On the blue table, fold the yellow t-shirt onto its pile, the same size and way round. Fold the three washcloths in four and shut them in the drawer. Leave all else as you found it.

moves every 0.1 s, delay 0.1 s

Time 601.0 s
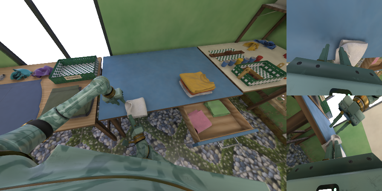C555 R480641316458494591522402504005e556614227 L464638337528595510594470516032e400593278 E509554

L488477498e488490501
L490471499499500499500
L495481499
L499493500500500499500
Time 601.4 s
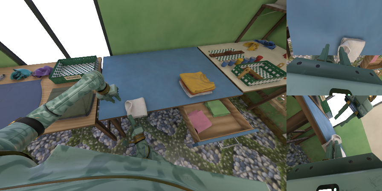C555 R480641316458495591521402504005e557614227 L459629336527596510594471517032e395588279 E509554

hold
R500499500
L500500499
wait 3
L501500500
hold
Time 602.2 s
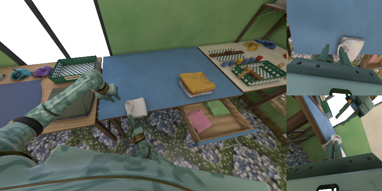C555 R480641316458495591521402504005e557614227 L459628336528595510594471517032e394588279 E509554

hold
hold
R500500500500500500515
R500500500500500500512
hold
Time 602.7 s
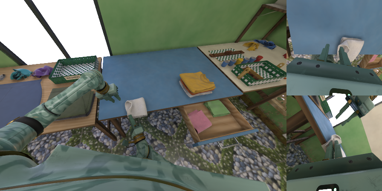C555 R480641316458495591522402504011e557614227 L459628336528595510594471517032e394588279 E509554

hold
R500499500500500500510
hold
R502499496500500499504
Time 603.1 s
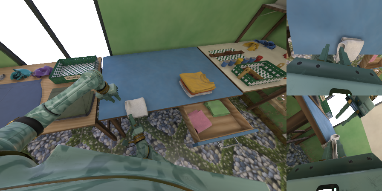C555 R480641316458495591521402504027e557614227 L459628336528595510594471517032e394588279 E509554

R505499489501500497500
R508500482503500495508
R509501479504500493500
R511503481503501491520
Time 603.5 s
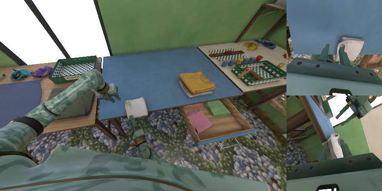C555 R482641312458495591517401502039e559614223 L459628336528595510594471517032e394588279 E509554

R515504486501502488500
R516506492500502489518
R516508497500503494500
R514507501500503498504
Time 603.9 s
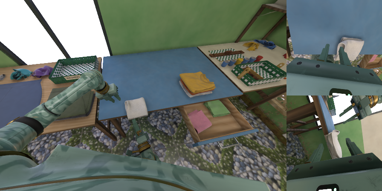C555 R487643306460500591501400500077e563614216 L459628336528595510594471517032e394588279 E509554

R509504503500502500500
R504502503
hold
hold
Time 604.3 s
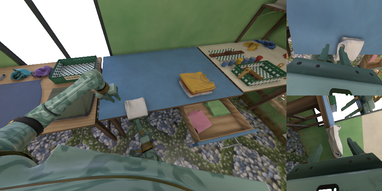C555 R492645306462500593500400500081e565614215 L459628336528595510594471517032e394588279 E509554

hold
R498500506500500500496 L502499499
R495501514500500500490 L505498499500500501492
R492502522 L509497500501500501500
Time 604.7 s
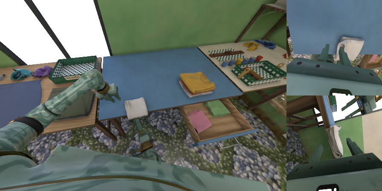C555 R491645308462500593500400500071e564614216 L459628336528596510594471517032e394588279 E509554

R490502526500500500494 L512496500501500501487
R491500522 L513497500501500502500
R494498514500500500484 L512498500501500503495
R497497507 L512498500501500503500
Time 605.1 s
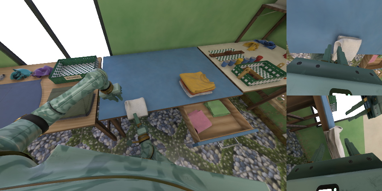C555 R487646318462500593500400500051e559614225 L464627336525596511595473516014e397588281 E509554

R499495502500500500484 L512499499501499502495
R500495500 L512500500500499503500
R501496499500500500490 L512502500500500503500
R501498499500500500490 L512504500500500504500
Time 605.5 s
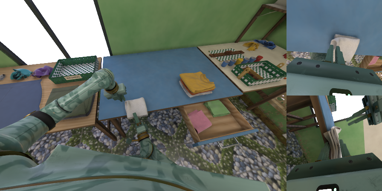C555 R487644319463500593500400500023e558614225 L470627336521597512596477517008e402589285 E509554

R500499499500500500490 L511505500500500504500
R499501500500500500490 L510505501500500504500
R499503500500500500491 L509506500500500504492
R500503500500500500491 L507505500500500503500
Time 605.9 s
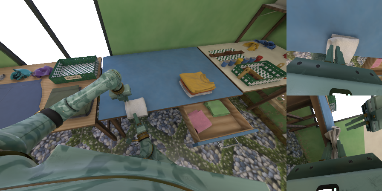C555 R487644319463500593500400500016e558614225 L474629336515598512597483517008e407590288 E509554

R501501500500500500492 L504503500
R500500500500500500492 L502501500500500501500
R500500500500500500493
R500500499500500500493
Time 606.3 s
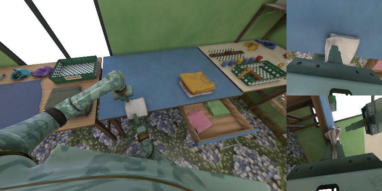C555 R487645319463500593500400500014e558614226 L476631336512599512598486517000e410591290 E509554

R500500499500500500493
hold
hold
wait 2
L499508500
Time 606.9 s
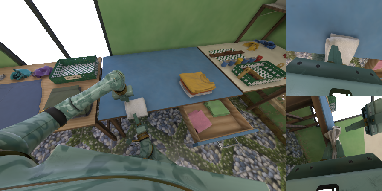C555 R487645319463500593500400500014e558614226 L476631336512599512598486517000e410591290 E509554

L498517501500500501500e503509492
L497519501
L496518501
L496514501
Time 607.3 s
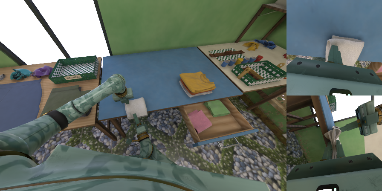C555 R487644319463500593500400500014e558614225 L475638337511599511598487517000e411593287 E509554

L496511500
L497507500
L497503501
L497497500
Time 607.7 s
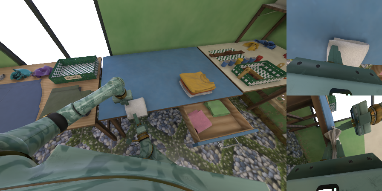C555 R487644319463500593500400500014e558614226 L474642337512599512598487517000e411595285 E509554

L496492499500500500514
L494483498501500499500
L491475496501499497516
L485468494500498496500
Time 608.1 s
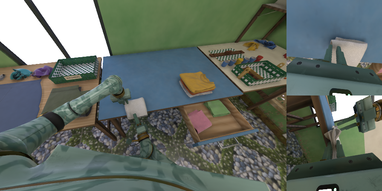C555 R487644319463500593500400500014e558614225 L471637336513598513597485517028e408593285 E509554

L480466492499496495510e474485495
L480471492499495495500
L483480492499495497500
L490490495
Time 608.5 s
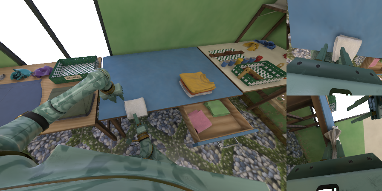C555 R487645319463500593500400500014e558614226 L463624333519597514595478523040e398587284 E509554

hold
L500499500
hold
hold
Re509500511
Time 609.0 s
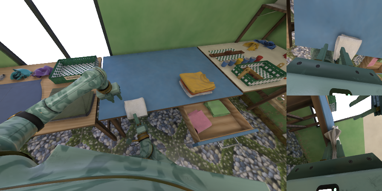C555 R487645319463500593500400500014e558614226 L461622332519597513595478524040e394585283 E509554

Re516499522
R500500500499499500500e517497526
R500500500e515495527
R500501499e512494529
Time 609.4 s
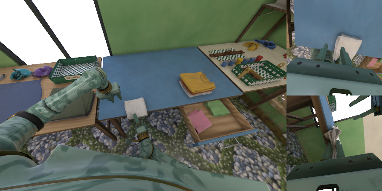C555 R487644319462500593501400500014e563614233 L461622332519597513595478524040e394585283 E509554

R500501500e510493530
R501501500e507492531
R501501500e505490531
R500501500499500499500e502489530
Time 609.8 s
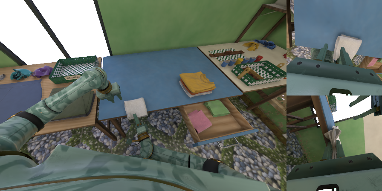C555 R487644319462499592501400500014e568611246 L462622332519597513595478524040e395585283 E509554

R500501500e499488530
Re496487530
R501499500e496487527
R501491498498501499500e503491517
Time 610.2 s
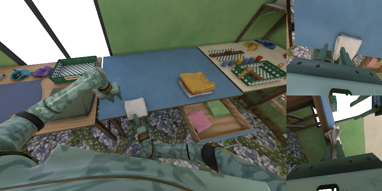C555 R487645319462500592500400500014e568605259 L462622333519597513595478524040e395585283 E509554

R502481496497501499500
R505471492497500499500
R510464489498500499500
R516463488498502499500e526490504
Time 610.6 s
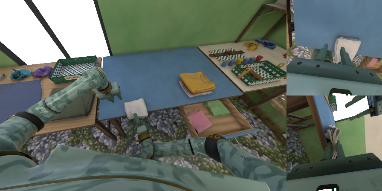C555 R488637317462504593498400504014e573602264 L462622332519597513595478524040e395585283 E509554

R521466487498503499500e526490502
R528472488497504499500
R534478489497506499500
R539483491497508499500
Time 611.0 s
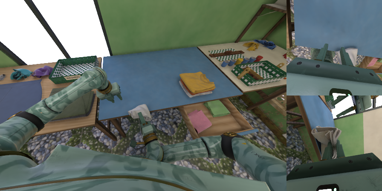C555 R497623311466510593497400509014e586598265 L462622333519597513595478524040e395585283 E509554

R542487494497509499500
R543490496498510499500
R544492497498510499500
R546496497497511499500
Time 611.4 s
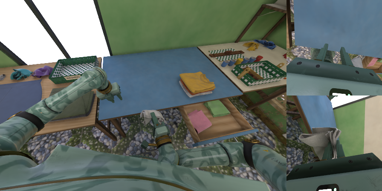C555 R515617308478516596497401515014e599595257 L462622333519597513595478524040e395585283 E509554

R546498498496512499500e523491483
R546499499496513499500
R546500500495514499500
R546500500495515499500
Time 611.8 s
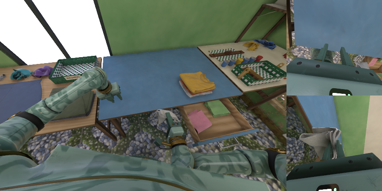C555 R535616307494522597499402522014e610591250 L461622332519597513595478524040e394585283 E509554

R547500501495516500500
R547500502495516500500
R546500502495515501495
R546500502496515501495
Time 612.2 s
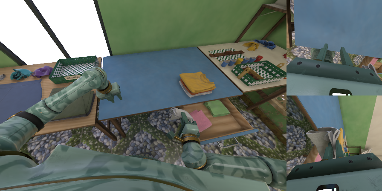C555 R556616307516530594504405530011e617587241 L461622333519597513595478524040e395585283 E509554

R546500503496514502495
R545500503495514502500
R545501503495514503500
R545502503495515503500
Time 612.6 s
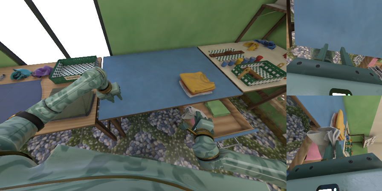C555 R576616308534537587513407534010e623580236 L461622332519597513595478524040e394585283 E509554

R545503504495515502500
R544503504496515502500
R544503504496514502500
R544504504495514502500
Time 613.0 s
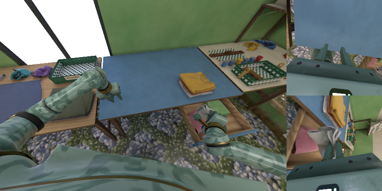C555 R596618310550543575524410536010e628574233 L461622332519597513595478524040e395585283 E509554

R543505505496514503500
R542504505496513504500
R542504505496512505500
R542505506496511506500
